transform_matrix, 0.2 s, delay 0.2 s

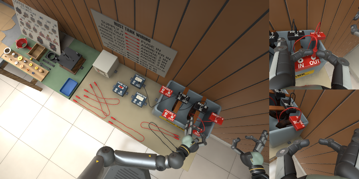R 756 -332 1081, 79 45 -42, 61 -52 59, 23, tips 0 -21 129, 23 103 129, 0 19 130, -23 102 129. L 685 -149 1033, 89 -32 -32, -32 -95 4, 5, tips 0 14 128, 23 -85 143, 0 -9 132, -23 -78 145. Base. Camera 487 158 1969, 23 14 -96, 51 -86 -1
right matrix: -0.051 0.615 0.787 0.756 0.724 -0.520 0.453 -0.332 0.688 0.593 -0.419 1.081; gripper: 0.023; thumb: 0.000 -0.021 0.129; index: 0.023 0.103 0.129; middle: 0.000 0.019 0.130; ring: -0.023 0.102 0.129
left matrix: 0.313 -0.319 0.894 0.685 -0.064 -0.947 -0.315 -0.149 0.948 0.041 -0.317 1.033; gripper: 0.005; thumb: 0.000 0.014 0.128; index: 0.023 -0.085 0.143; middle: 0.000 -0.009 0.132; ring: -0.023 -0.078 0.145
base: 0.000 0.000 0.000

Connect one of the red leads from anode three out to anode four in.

right thumb: 0.000 -0.022 0.129; index: 0.023 0.104 0.129
left matrix: 0.298 -0.320 0.899 0.685 -0.055 -0.946 -0.319 -0.147 0.953 0.046 -0.300 1.020; gripper: 0.000; thumb: 0.000 -0.005 0.115; index: 0.023 -0.089 0.140; middle: 0.000 0.020 0.107
